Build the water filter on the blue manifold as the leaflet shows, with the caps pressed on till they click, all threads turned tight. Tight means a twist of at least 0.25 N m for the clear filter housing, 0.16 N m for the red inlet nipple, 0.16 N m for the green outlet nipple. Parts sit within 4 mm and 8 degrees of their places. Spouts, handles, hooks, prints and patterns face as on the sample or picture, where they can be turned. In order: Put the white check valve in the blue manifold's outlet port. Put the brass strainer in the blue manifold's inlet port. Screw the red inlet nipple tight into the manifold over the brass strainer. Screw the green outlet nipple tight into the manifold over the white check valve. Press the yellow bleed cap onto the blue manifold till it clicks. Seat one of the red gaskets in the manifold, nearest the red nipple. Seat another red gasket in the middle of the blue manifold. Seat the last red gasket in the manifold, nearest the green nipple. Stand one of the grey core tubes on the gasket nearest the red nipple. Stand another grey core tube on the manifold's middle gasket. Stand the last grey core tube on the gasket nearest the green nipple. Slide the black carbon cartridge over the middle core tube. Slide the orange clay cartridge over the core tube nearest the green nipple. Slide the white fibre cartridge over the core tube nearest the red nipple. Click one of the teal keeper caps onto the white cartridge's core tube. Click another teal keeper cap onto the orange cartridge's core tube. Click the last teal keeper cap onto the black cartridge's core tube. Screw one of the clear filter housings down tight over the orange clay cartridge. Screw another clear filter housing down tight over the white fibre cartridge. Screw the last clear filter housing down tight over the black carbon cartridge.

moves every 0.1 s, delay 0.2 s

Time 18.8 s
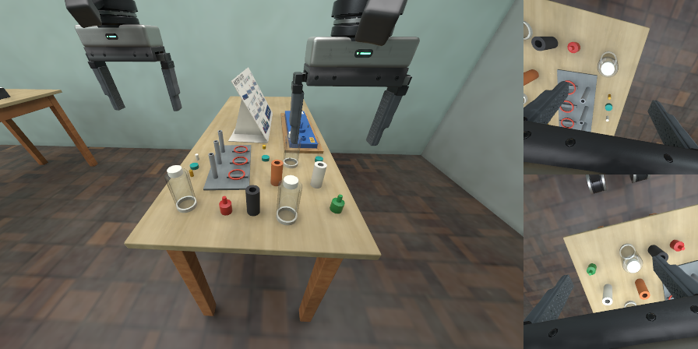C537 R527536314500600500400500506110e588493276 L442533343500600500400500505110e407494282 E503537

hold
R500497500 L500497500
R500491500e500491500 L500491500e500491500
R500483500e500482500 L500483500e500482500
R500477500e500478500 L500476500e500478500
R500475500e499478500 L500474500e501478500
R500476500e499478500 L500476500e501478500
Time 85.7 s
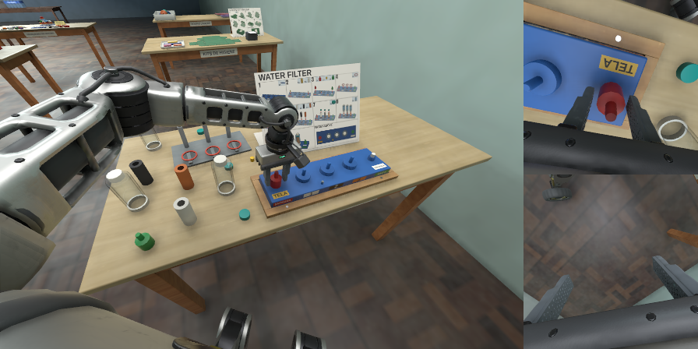C546 R621566270500600500518500598110e626532201 L510607341500600500415500447046e443536319 E515546

L500500500500447500500
Re500501500 L500500500500447500500e501497500
L500500500500448500500
L500499500500448500500
L500499500500448500500
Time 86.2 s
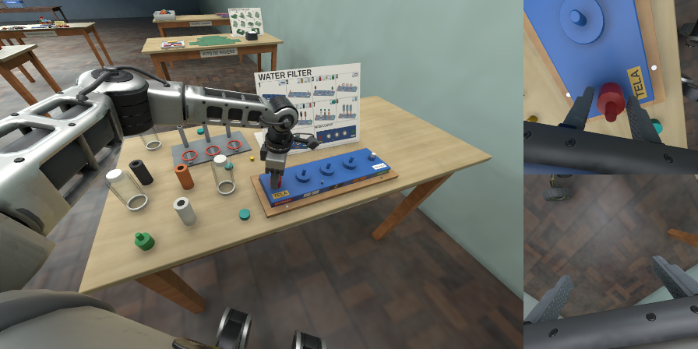C546 R621566270500600500518500598110e626532201 L510606341500600500488500401046e443535319 E515546

L500500500500447500500
L500500500500447500500
L500500500500448500500e502496501
L500500500500448500500
L501500500500448500500
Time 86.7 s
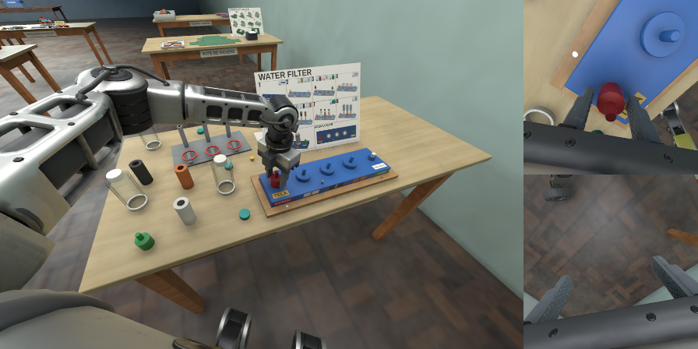C546 R621565270500600500518500598110e626532201 L510606341500600500582500442046e443534319 E515546

L500500500500448500500
L500500500500447500500
L500500500500447500500
L500500500499448500500
L500500500499448501500
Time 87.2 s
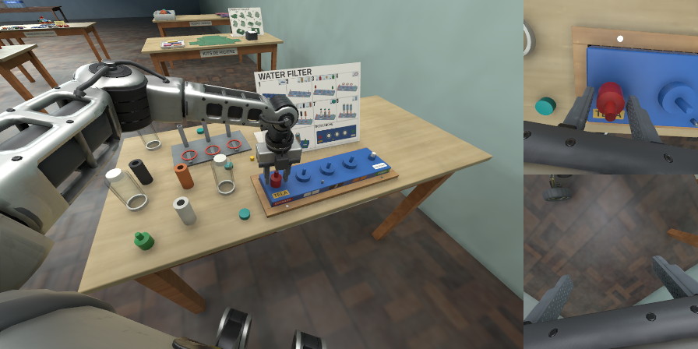C546 R621565270500600500518500598110e626532201 L510606341500600500593500537046e443533320 E515546

L500500500500448501500
L500500500500448500500e502496500
L500500500500447500500
L500500500500451500500
L500501499500470500500
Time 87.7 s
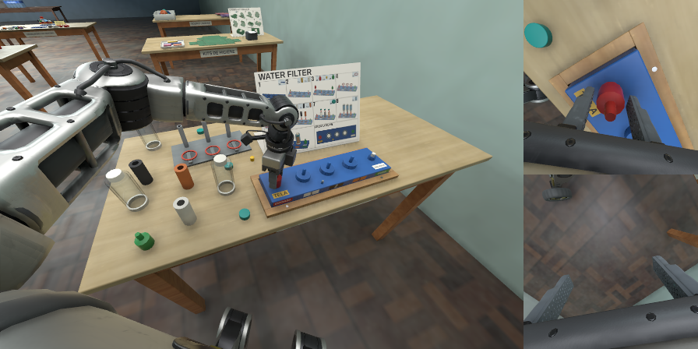C546 R621565270500600500518500598110e626532201 L510606341500600499521501598046e444533320 E515546

L500500500500489500500
hold
hold
L500500500500501500480
hold
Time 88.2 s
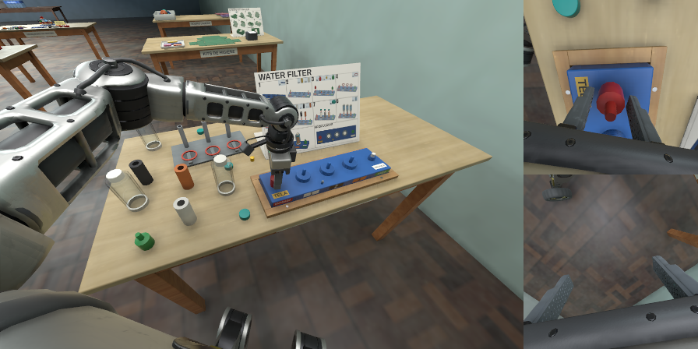C546 R621566270500600500518500598110e626532201 L510606341500600499494501600046e444533320 E515546

hold
hold
L500500500500503500500
L500500500500522500500
L500500500500542500500
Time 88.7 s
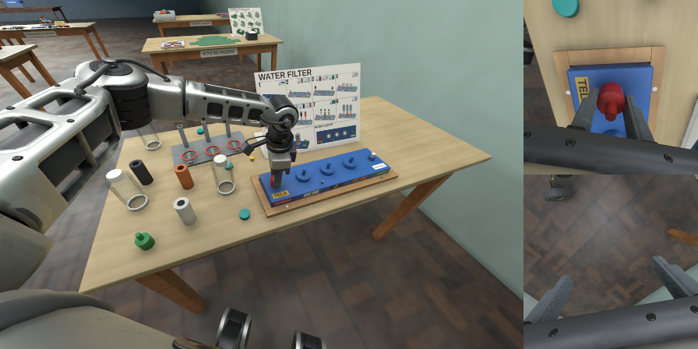C546 R621566270500600500518500598110e626532201 L510606341500600499496501600034e444533320 E515546

L500500500500550500500
L500500500500552500500
L500500500500552500500
L500500500500552500500
L500500500500553499500
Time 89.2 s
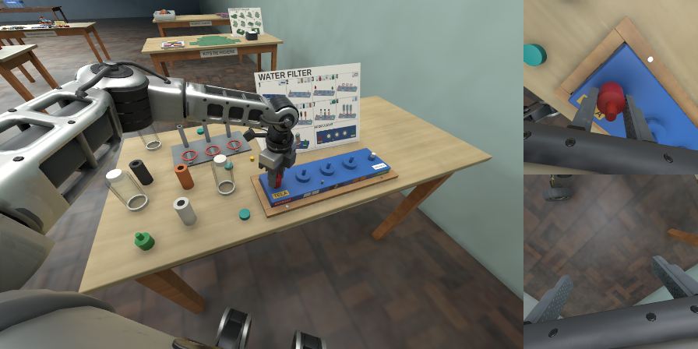C546 R621566270500600500518500598110e626532201 L510606341500600499575501566034e443534320 E515546

L500500500500553499500
L500500500500552500500
L500500500500552499500e500497501
L500500500500553499500
L500500500500553500500
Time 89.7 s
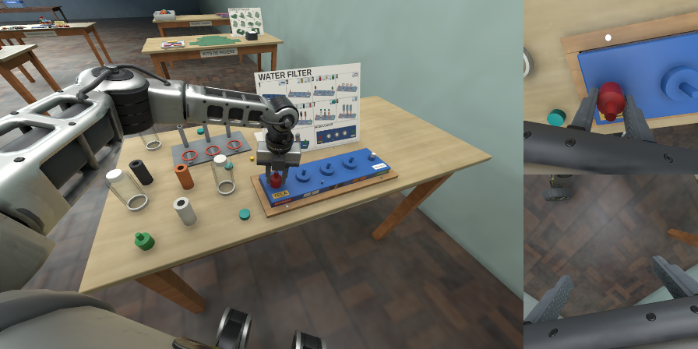C546 R621565270500600500518500598110e626532201 L510606341500600500597500474034e443534320 E515546

L501500500500552500500
L501500500500552499500
L501500500499553499500
L501500500499553500500
L501500500499552499500
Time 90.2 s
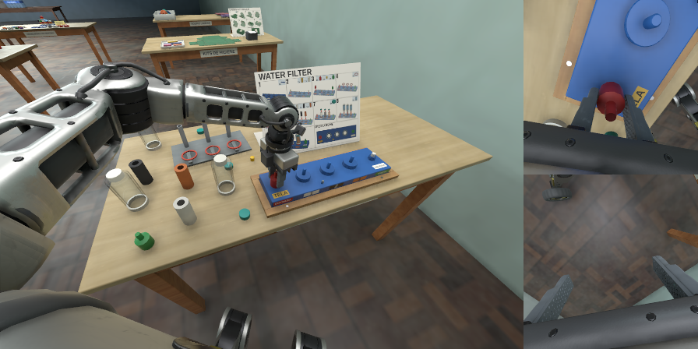C546 R621565270500600500518500598110e626532201 L510606341500600500532500405034e443534320 E515546

L501500500499552499500
L501500500499553500500
L501500500499553500500
L501500500499552500500
L500500499499552500500
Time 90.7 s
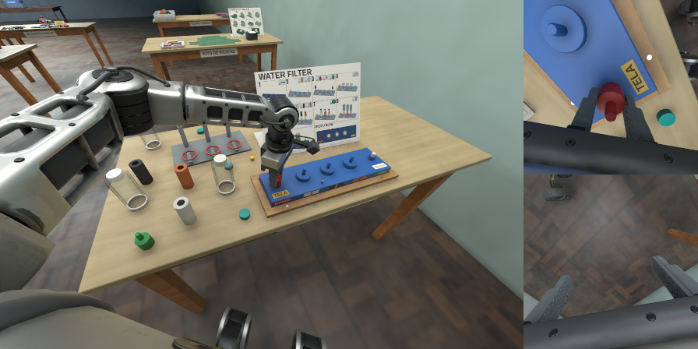C546 R621565270500600500518500598110e626532201 L510606341500600500446500416034e443535319 E515546

L500500499499552500500e500498500
L500500499499553500500
L500500499499553500500
L500500499499552500500
L500500499499552500500
